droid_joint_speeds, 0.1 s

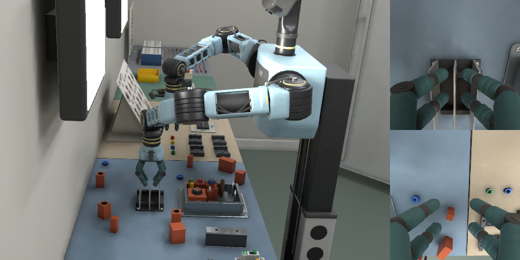R joints 109 76 -122 125 -94 76 -41, 379 -296 1051, 0 0 -100, 0 -100 0, 37, tips 19 -27 131, 19 27 131, -19 27 131, -19 -27 131. L joints 84 1 -115 73 -88 64 -107, 451 -41 941, 0 0 -100, -100 0 0, 16, tips 19 16 131, 19 -16 131, -19 -16 131, -19 16 131. Torso joints 845. Base. Camera 436 1490 1722, -8 -93 -36, -100 6 6

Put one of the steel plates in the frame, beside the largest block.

[0.00, 0.00, 0.00, 0.00, 0.00, 0.00, 0.00, 0.67, 0.000, 0.000, 0.000, 0.000, 0.000, 0.000, 0.000, 0.000, 0.000, 0.000, 0.000, 0.000, 0.00, -0.01, -0.01, 0.00, 0.00, -0.01, 0.01, 0.85, 0.000, 0.000, 0.000, 0.000, 0.000, 0.000, 0.000, 0.000, 0.000, 0.000, 0.000, 0.000, 0.000, 0.000, 0.000, 0.00]
